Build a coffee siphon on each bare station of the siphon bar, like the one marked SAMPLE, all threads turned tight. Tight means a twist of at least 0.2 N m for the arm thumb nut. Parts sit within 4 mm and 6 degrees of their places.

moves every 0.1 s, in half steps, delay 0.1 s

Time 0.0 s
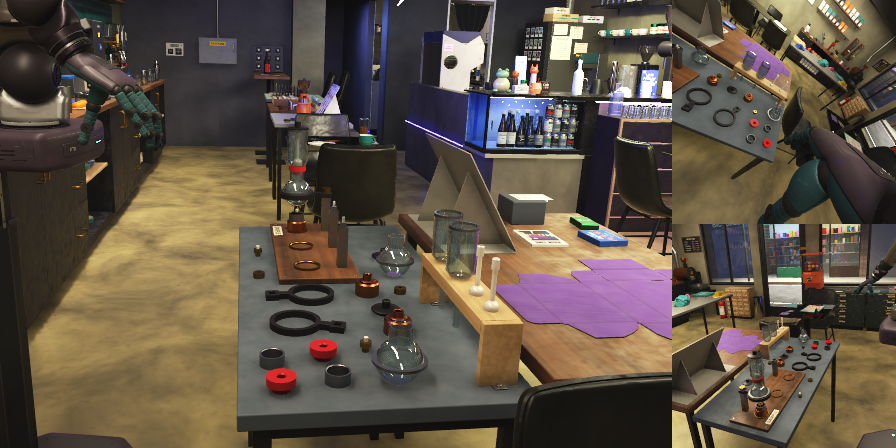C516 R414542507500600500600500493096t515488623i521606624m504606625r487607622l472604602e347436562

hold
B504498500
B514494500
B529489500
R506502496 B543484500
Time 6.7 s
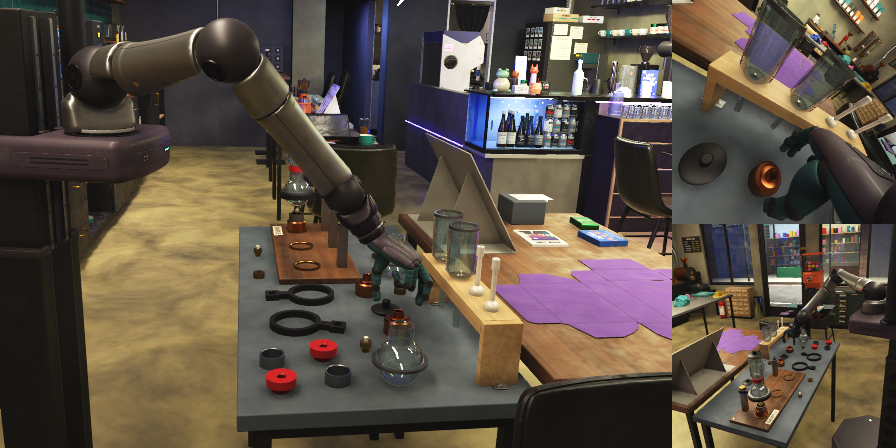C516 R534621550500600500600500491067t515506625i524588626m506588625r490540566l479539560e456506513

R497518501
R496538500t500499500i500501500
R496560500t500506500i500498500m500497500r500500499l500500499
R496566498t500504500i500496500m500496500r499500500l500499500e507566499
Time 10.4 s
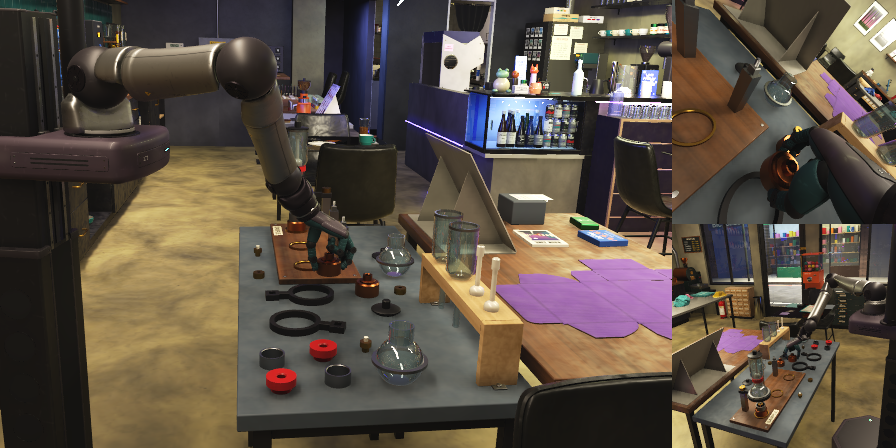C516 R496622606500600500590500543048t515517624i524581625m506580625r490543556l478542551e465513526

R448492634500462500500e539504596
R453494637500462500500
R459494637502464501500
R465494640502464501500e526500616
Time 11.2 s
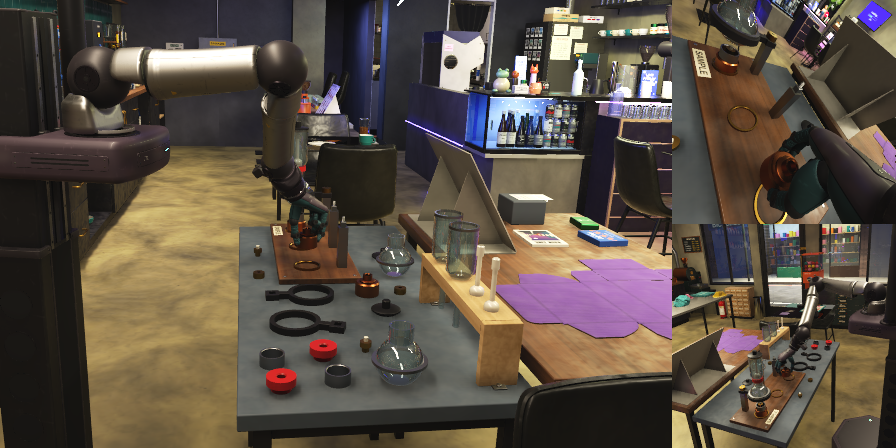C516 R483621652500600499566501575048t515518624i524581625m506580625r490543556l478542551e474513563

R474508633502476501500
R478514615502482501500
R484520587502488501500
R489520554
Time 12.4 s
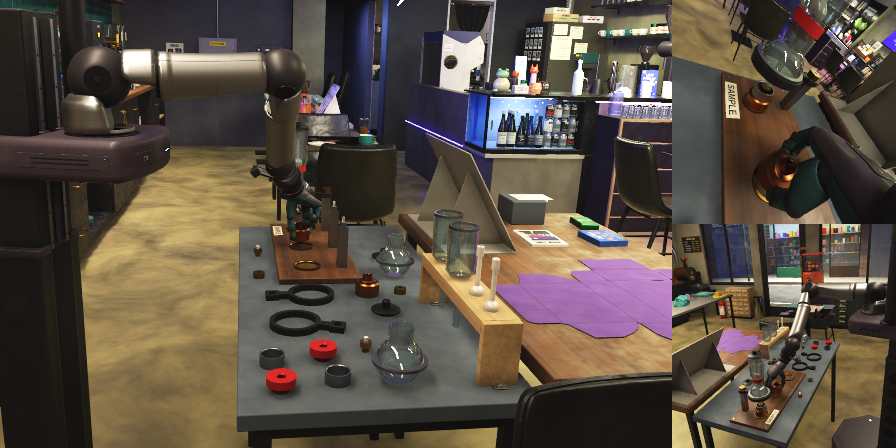C516 R478626679500600500554500584047t517517624i524581625m506579625r490543556l478542551e472517586

R497496497
hold
Rt501531491i498483497m500486496
R499498497
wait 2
R505498493
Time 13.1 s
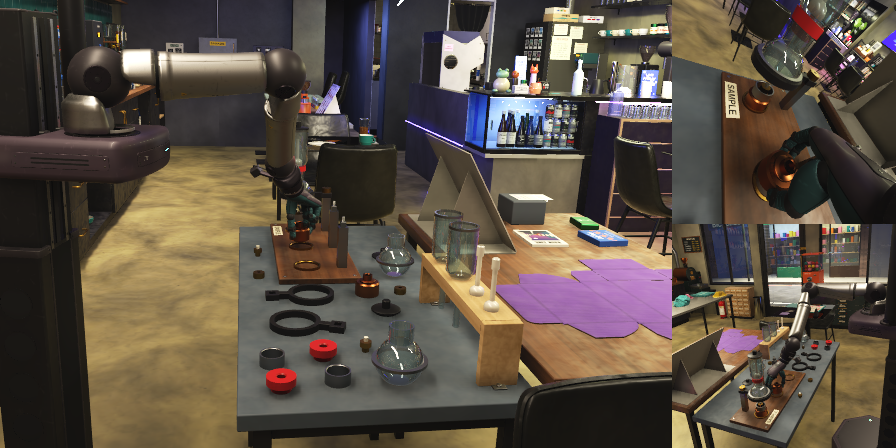C516 R478626679500600500554500584047t516517624i523581625m506579625r490543556l478542551e472517586

R508498491
R510498491
R505498493
hold
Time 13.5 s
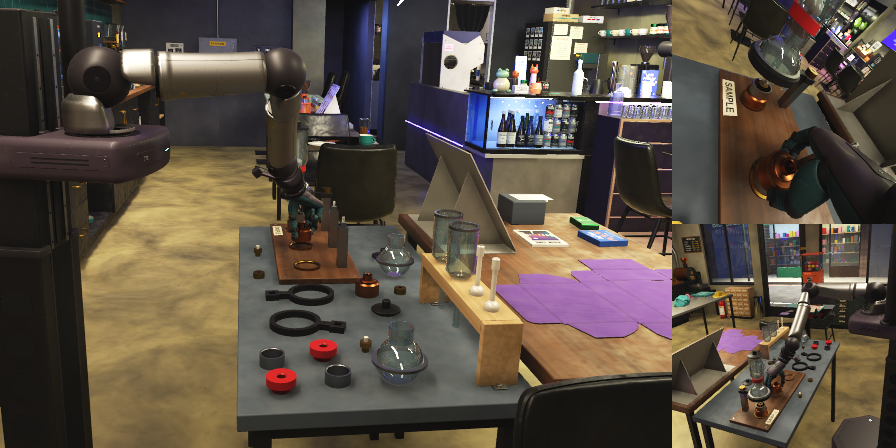C516 R480626678500600500554500584047t516517624i523581625m506579625r490543556l478542551e472517585

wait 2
R496502500t501531491
R494506504
R494510504e504518502
R495512502
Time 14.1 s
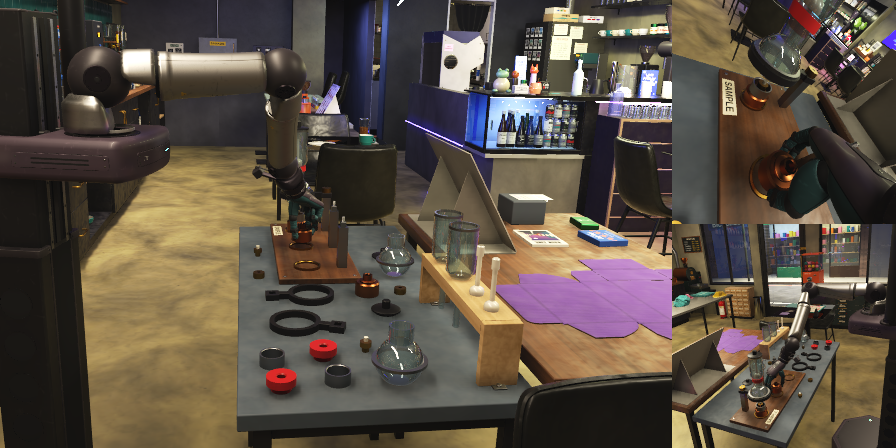C516 R480627678500600500554500584047t516517624i523581625m506579625r490543556l478542551e472518586

R498514499
R498514499
R496516498
R496516498t501524495i499487499m501489498
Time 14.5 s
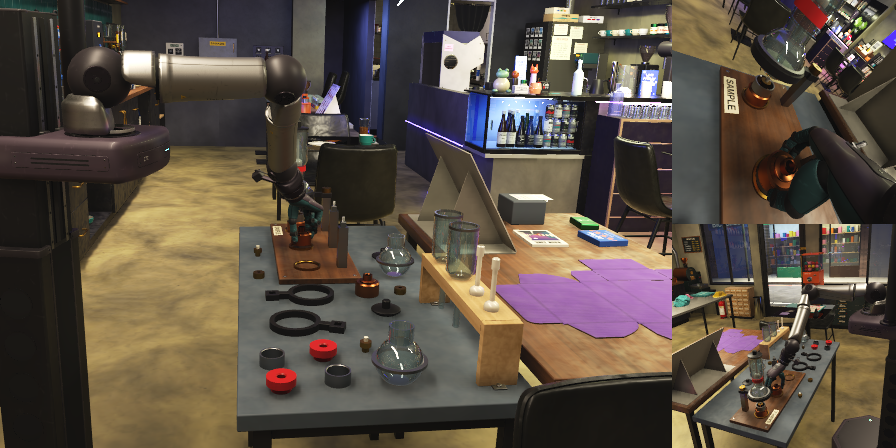C516 R480630678500600500554500584047t515517624i523581625m506579625r490543556l478542551e472521586

R499510497t500508499i500496500m500496500
Rt501499500i500501500m500501500
Rt501498500i500504500m500503500
Rt501496500i500505500m500505500
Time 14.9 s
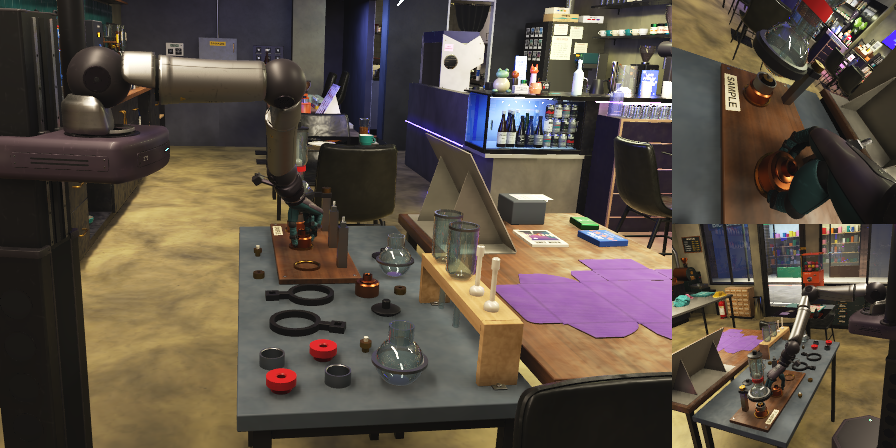C516 R480631678500600500554500584051t515515624i524582625m506580625r490543556l478542551e472522586

Rt500490500i500509500m500509500r500498504l501498502
Ri500503500m500505500r500499503l500499503
Rt500496500i500499500m500501500r500498507l501498505
Rr500499504l500499503
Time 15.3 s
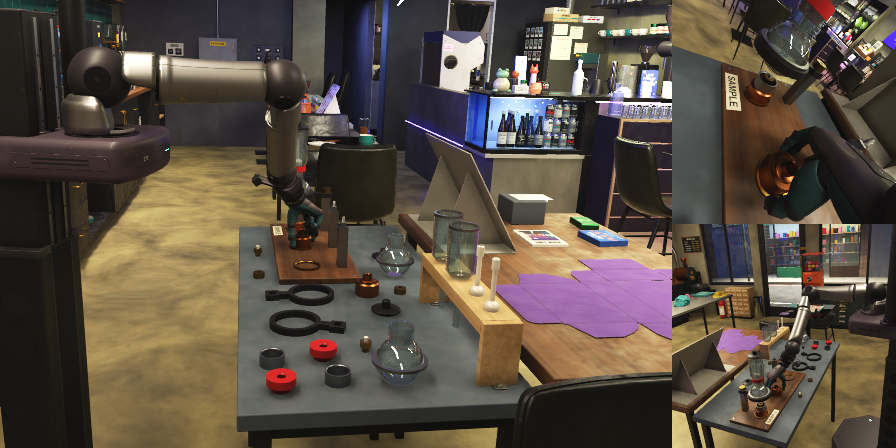C516 R479632678500600500554500584067t515506624i524588625m506587625r490542559l478541553e472522586

Rl501498503
Rt500501500m501500500r500500502l501499503
hold
Rr500500502l500500502
Rr500500502
hold
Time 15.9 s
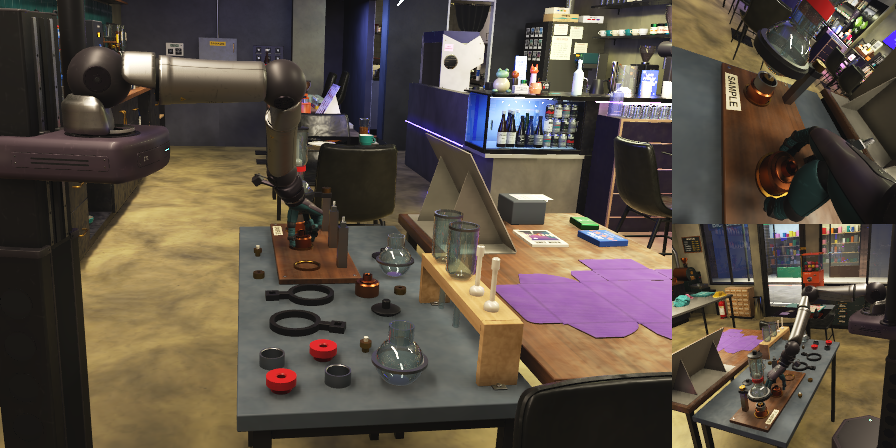C516 R480632678500600500554500584064t515507624i524586626m507586625r490541565l479539559e472522586

R498490499t500498500i500502500m500502500r500499501
R498476499
R498452499
R499428497500502500500e500440491
R498412484500506500500
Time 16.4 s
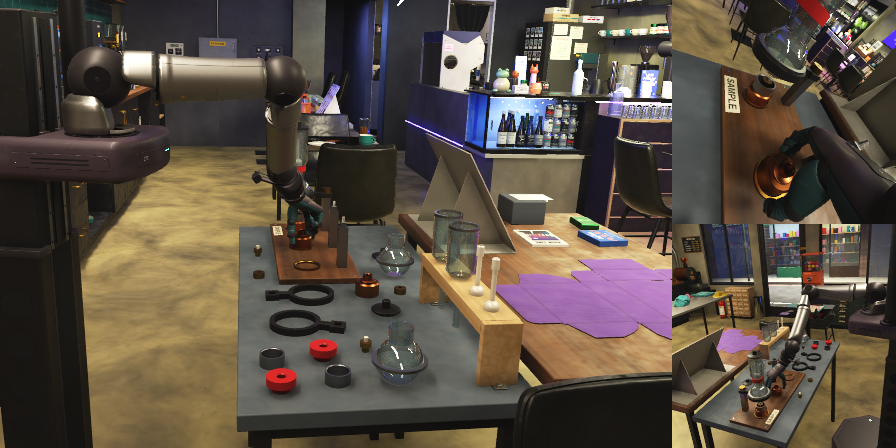C516 R480627678500600500554500584068t515505624i524588626m507588625r490540566l479539559e472517585

R503406458500514500500
R506416426500522500500
R511436396500528500500e505446408
R512454379500532500500e505464395
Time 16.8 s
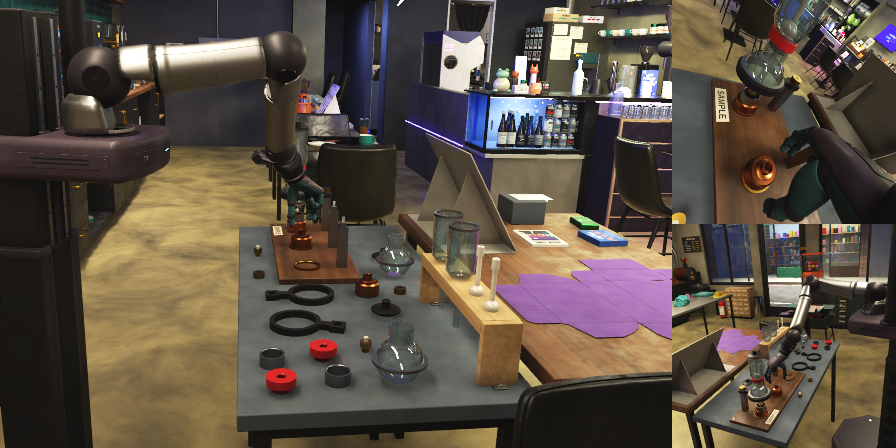C516 R480613671500600500561500579068t515505624i524588626m507588625r490540566l479539559e472505576

R513468370500536500500e501474393
R518472368500538500500e495476397
R527478370500540500500e490478404
R538480373498542499500e486476407
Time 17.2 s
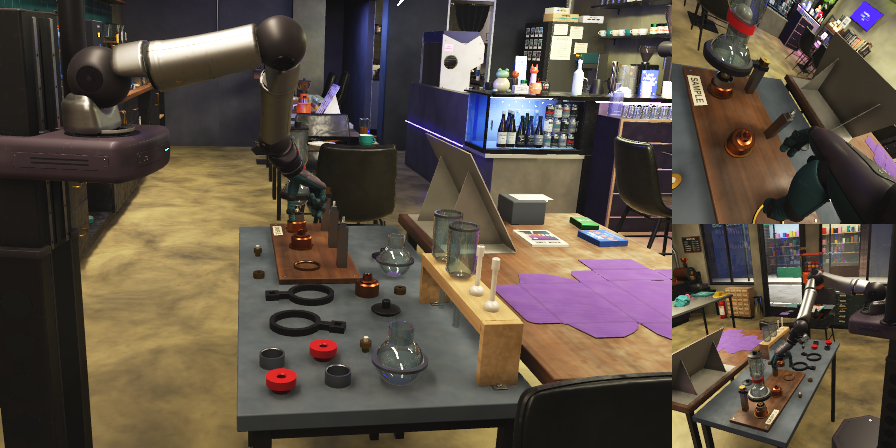C516 R483607650500600500576500565068t515505624i524588626m507588625r490540566l479539559e472501558

R548484375498542499500e482476411
R561486381498542499500e480478421
R574490386500542500500e479478429
R583494395500540500500e481486444
